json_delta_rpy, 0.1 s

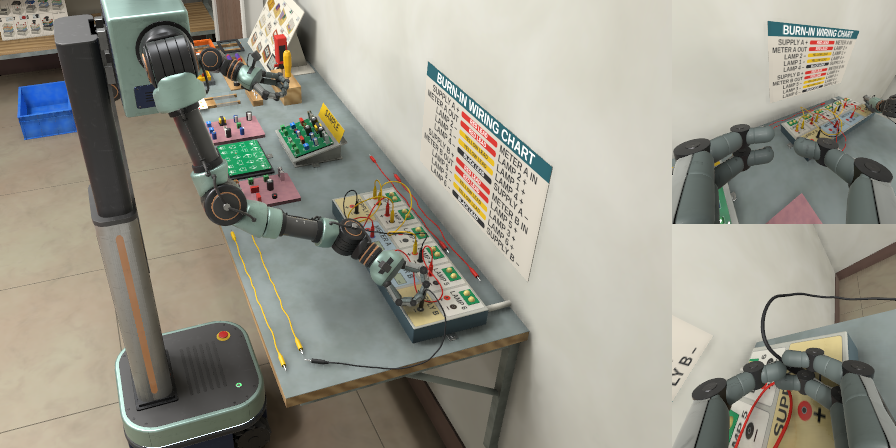R 549 -560 88, 58 -70 -42, -75 -26 -61, 0, tips 0 -6 130, 12 6 131, -12 -2 129. L 423 148 323, 77 -54 -33, -57 -82 0, 18, tips 0 18 130, 12 -17 130, -12 -17 130. Base. Camera -64 -1645 1197, 27 76 -59, 94 -34 0

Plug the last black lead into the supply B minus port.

{"right": {"position": {"x": -1.1, "y": 0.4, "z": -1.4}, "rotation": {"roll": 3.2, "pitch": 2.6, "yaw": 0.1}, "thumb": {"thumb_x": 0.0, "thumb_y": -3.7, "thumb_z": 3.0}, "index": {"index_x": 0.0, "index_y": 3.1, "index_z": 1.9}, "middle": {"middle_x": 0.0, "middle_y": 3.1, "middle_z": 1.8}}, "left": {"grip": 0.15}}
